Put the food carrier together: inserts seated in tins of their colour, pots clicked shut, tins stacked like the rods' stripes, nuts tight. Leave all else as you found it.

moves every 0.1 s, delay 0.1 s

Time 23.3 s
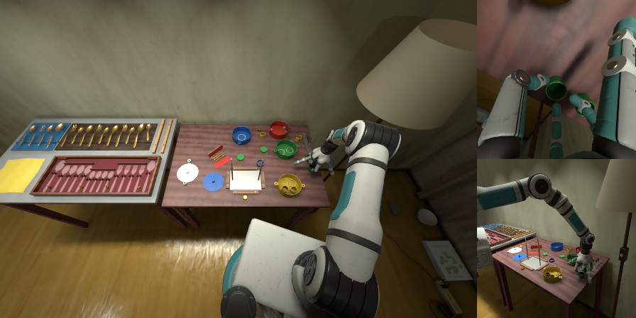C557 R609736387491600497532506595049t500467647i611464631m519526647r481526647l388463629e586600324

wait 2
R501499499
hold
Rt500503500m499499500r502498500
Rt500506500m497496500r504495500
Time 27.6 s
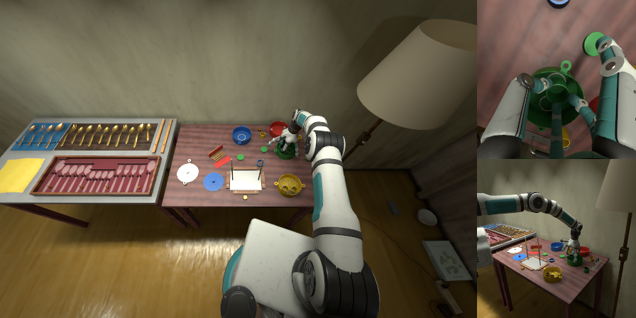C557 R568733419485599496534509594035t500475647i593470643m516521647r486520647l406469643e564619333

R500511498
R500507499
hold
hold
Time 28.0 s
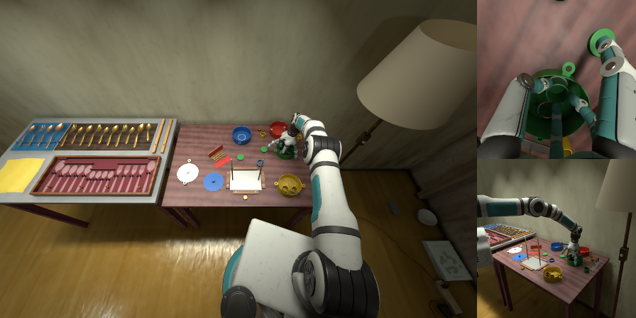C557 R568737419485599496534509594035t500475647i593470643m516521647r486520647l406469643e564623333

hold
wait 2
R501499499t500503499m498498499r501497499
R501500499t500499500m500499500r500499500
Rm500501500r500501500
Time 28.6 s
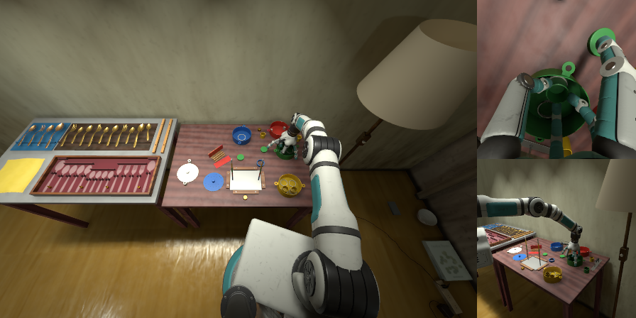C557 R568737419485599497534508594035t500474647i593470643m516521647r486520647l406469643e564623333

R500499498m501501500r500501500
R500495498t500500499m501502500r499502500
R501489498t500499500i501500499l499500499
R504480498501499499500t500497500m501502500r498502500
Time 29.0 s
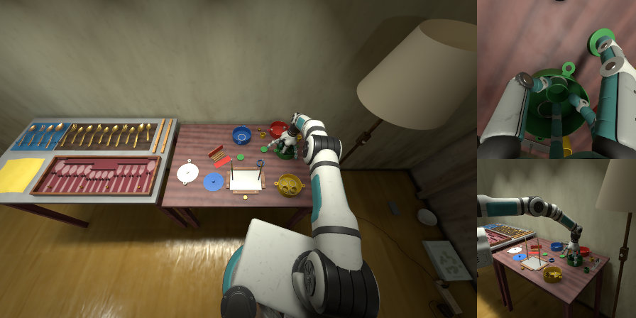C557 R568735419485599497534508594039t500473646i593470643m517523647r485522647l406469643e564621333

R509476496501497498500t500498500i505498498r498502500l495499497
R521479492501492497500i511496494m499500500l489497493
R532486488501488495500i511496494m499500500l486495491
R538492486501485494500i512496491l488496491
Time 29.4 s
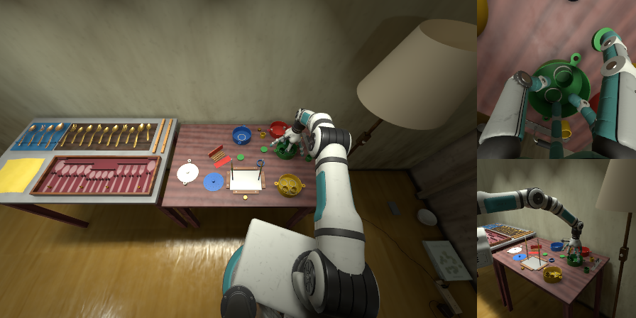C557 R577727416491600497524505597042t500471647i602467638m517524647r483524647l397467637e567610332

R539496486501484494500i509497492r500500499l492497493
R540498486500484494500i507498494l495498495
R539498486500485493500
R538500486500485493500l498499498
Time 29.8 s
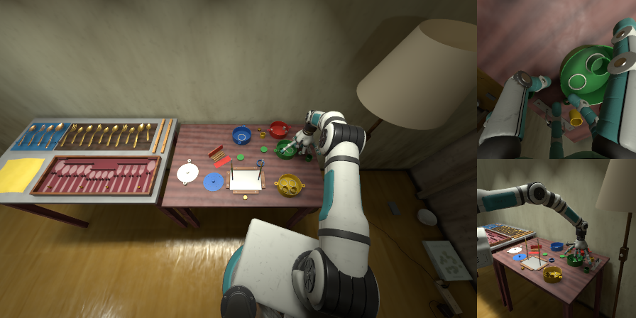C557 R594726410501600497500503600042t500471647i612464630m517524647r483523646l389464630e573605330

R537501486499485494500i501500499
R531505489499488495500
R523509492500492496500l499500500
R511511495500496498500
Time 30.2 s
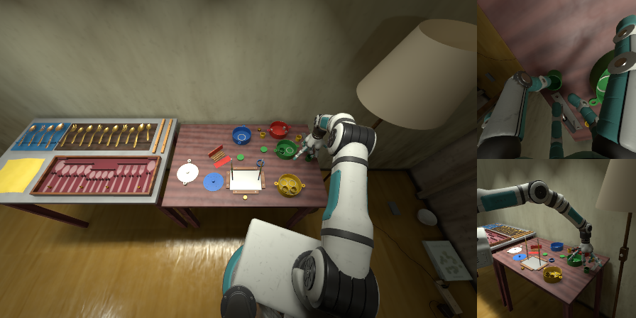C557 R608728406509600497482505598042t500471647i612464629m517524647r483523646l387463629e577606329

R503509497
hold
R500500499
hold
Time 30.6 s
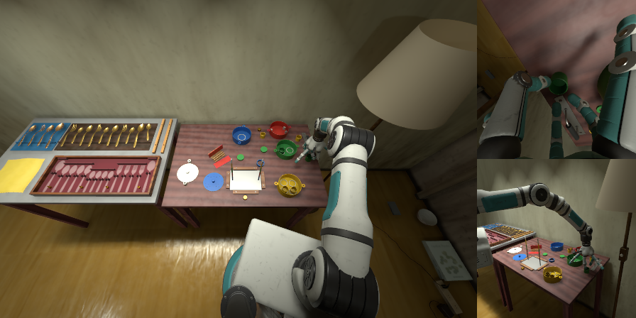C557 R609731405509600497481505598042t500471647i613464629m517524647r483523646l387463629e578608329

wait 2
R500502499t500496500m502502500r498503500
R500505499
R500509499m502502500r498503500
R501511499
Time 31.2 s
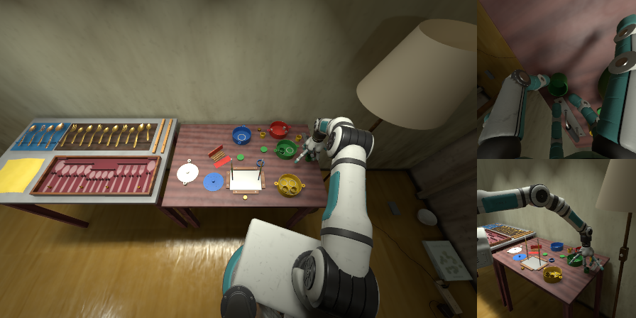C557 R609734406509600497481505598048t500467647i613464629m518526647r481526646l387463629e578610330

R501510499m501501500
R500506499
R500502499
R500500499
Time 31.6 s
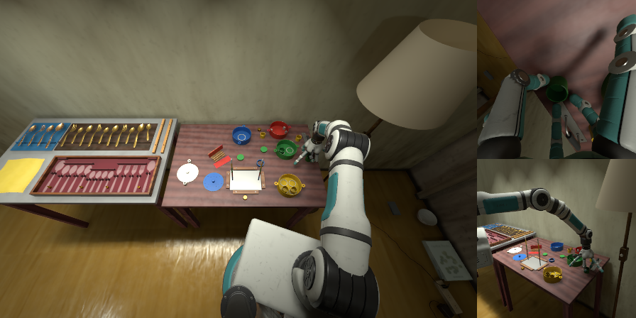C557 R609737406509600497481505598050t500467647i613464629m519526647r481527646l387463629e578613330

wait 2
Rt500502500m499498500r500499500
R501500499t500505500m497496500r502496500
Rm497496500
Rt500505500m497495500r503496500
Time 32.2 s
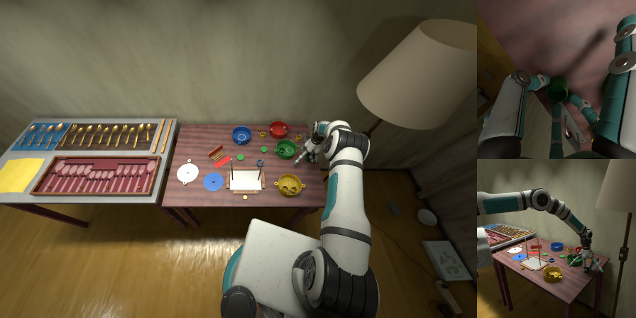C557 R609738406509600497481505598045t500470647i613464629m518524647r482525646l387463629e578614330

Rt500505500m497495500r503497500
Rt500505500m497495500r503497500
Rt500500499m499499499r503496500
Rt500499499r503496500
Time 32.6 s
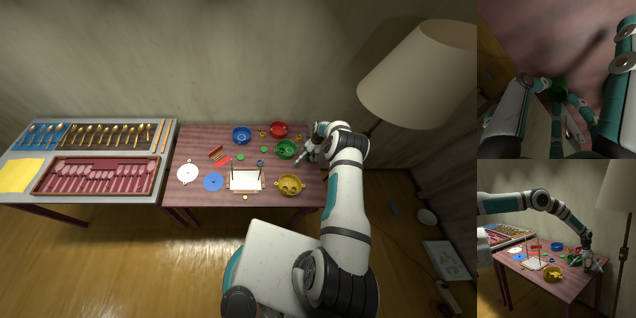C557 R609737406509600497481505598036t500474647i613464629m516521648r485521647l387463629e578613330

Rt500504498i499500501m497496498r501499499l501500501
R500498499t500508498i497501503m496495498r501498498l504501503
R500493498i495501504r501499499l505502505
R499487499500499500500t500505499i494502505r502498499l505502505
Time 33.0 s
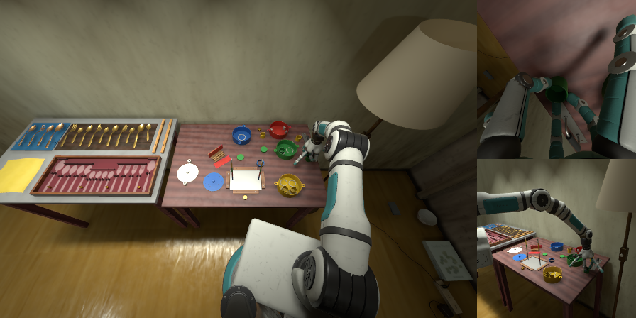C557 R609737406509600497481505598035t500475647i611464630m515521647r485521646l389464631e578612330

R496479501500497500500i494502505m497495498l506502505
R492472504500495499500i495502504m498494498r502497498l503501503
R484469509500490499500t500505498i495502504l502501502
R475471513500486499500i495502504l502501502
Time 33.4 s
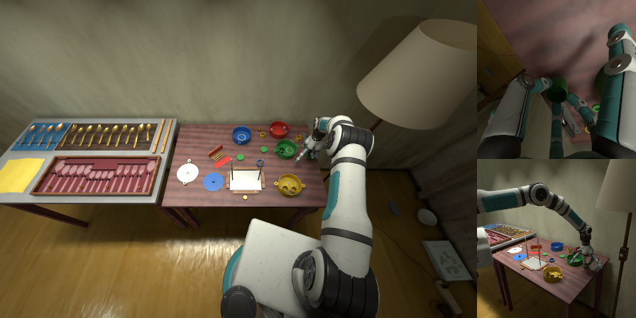C557 R606727407510599498475505597035t500475647i605466636m515521647r485521646l394466636e575604329

R471479516500484499500i495502504m497495498l501500501
R470488518500482498500
R470496517500482498500
R470500516500483498500t500506497
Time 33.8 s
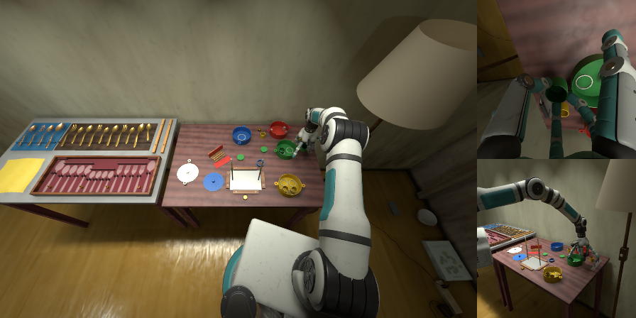C557 R593720415513599501451506587035t500475647i600468640m515521647r485521646l395466636e567602331

R473503515500484498500
R477505513500486499500
R486508507500492500500
R495508503501497500500
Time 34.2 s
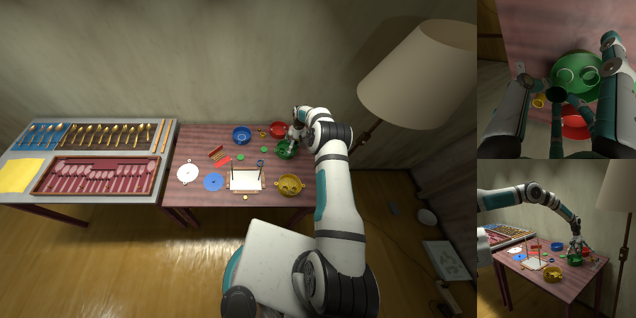C557 R582722422515599503433508574035t500475647i599468640m515521647r485521646l395466636e562608333

R500505500
hold
hold
hold
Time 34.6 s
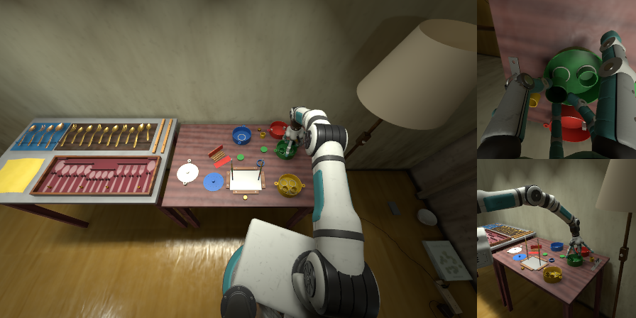C557 R581724422515599504432507573035t500475647i599468640m515521647r485521646l395466636e562609333

hold
R500502498499500500500
R500507498499500501500
R500515498499500502500
R501520499499500502500
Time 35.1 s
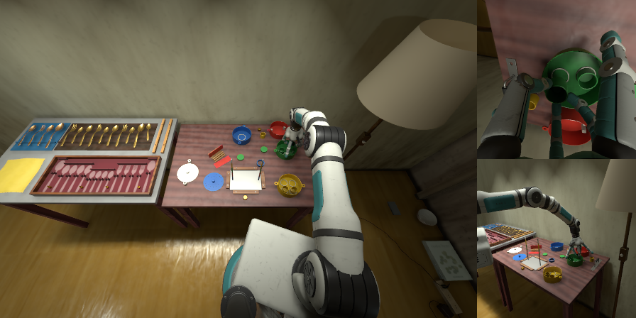C557 R581728422514599503432508573035t500475647i599468640m515521647r485521646l395466636e562613333

R501519499
R501515499
R500510499
R500507498
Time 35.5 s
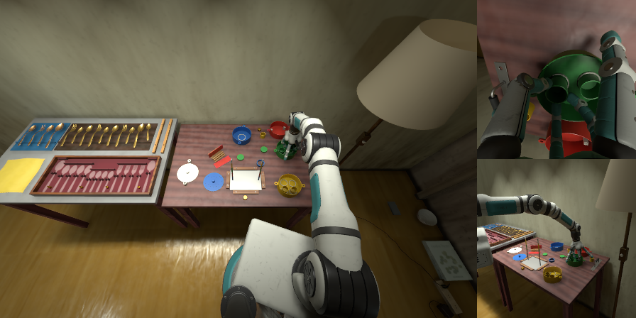C557 R581735422513599502432508573035t500475647i599468640m515521647r485521646l395466636e562621334

hold
hold
hold
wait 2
R500500499t500503499m498497499r501499499
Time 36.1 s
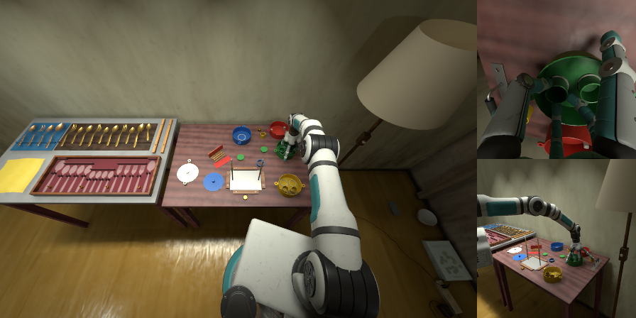C557 R581736422513599502432507573035t500475647i599468640m515521647r485521646l395466636e562621334

Rt500499500m500499500r500499500
R501500498m500501500r500501500
R501499498m501501500r499501500
R501496498t500500499
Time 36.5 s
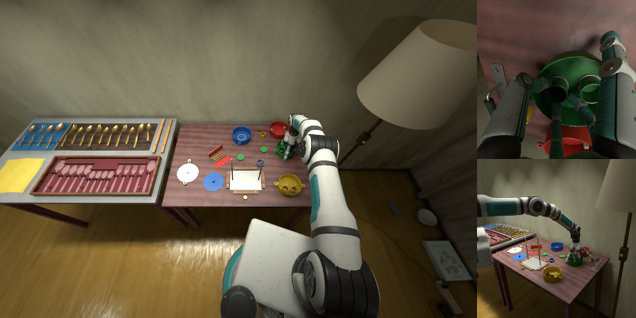C557 R581737422513599502432507573037t500473647i599468640m516522648r484522646l395466636e562622334

R500491499t500499500m501501500r499502500
R500486499t500497500m502502500r498502500
R500484498t500498500r499501500
R501486499i507498495m501501499l496499497
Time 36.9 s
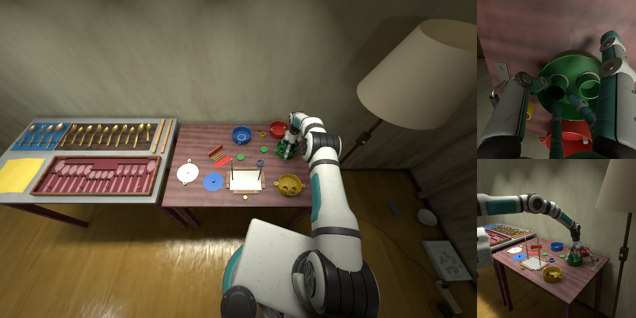C557 R581732422513599502432507573042t500471647i599468640m517524648r483523646l395466636e562617334

R501491499i510496492l495498495
Ri511496492l495499496
R500498498i508497493
Rl496499497
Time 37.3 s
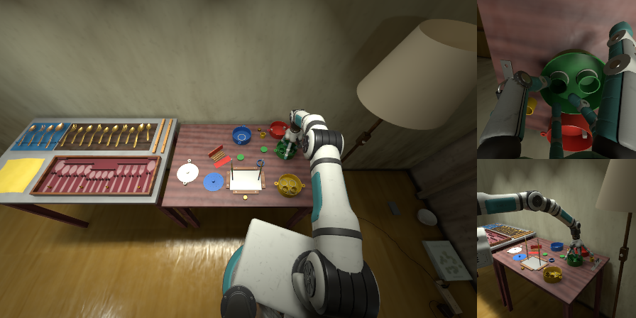C557 R581730422513599502432507573042t500471647i609464632m517524647r483523646l392465634e562615333

Ri503499497l496499496
R501498499t500498500m501501500r499502500l496499496
R501493499t500494500m503504500r497505500
R499489499500502500500t500494500m503505500r496505500
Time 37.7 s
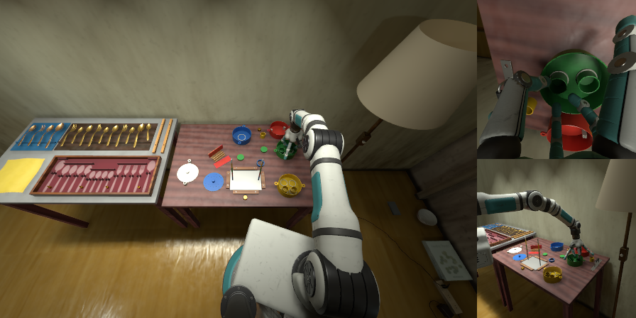C557 R581729422513599502432508573046t500469647i612464629m518525647r482525646l391465633e562614333

R489487499501510501500
R478489500502519503500t500498500
R469493500503526504500m501501500
R464497501503531504500
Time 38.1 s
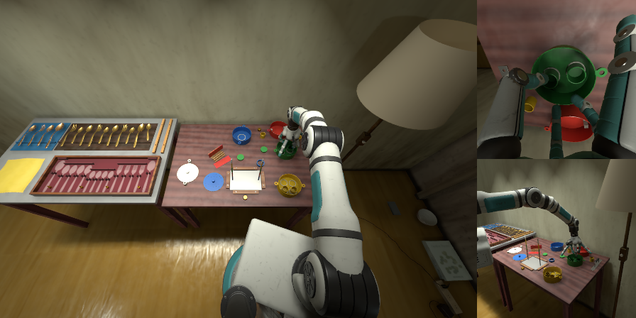C557 R572725423510599502453503588055t500465647i612463629m521529647r479529646l390465632e558610333

R462498501502533504500
R462499500502533504500l496498496
R463499500502533504500
R463499501501533504500
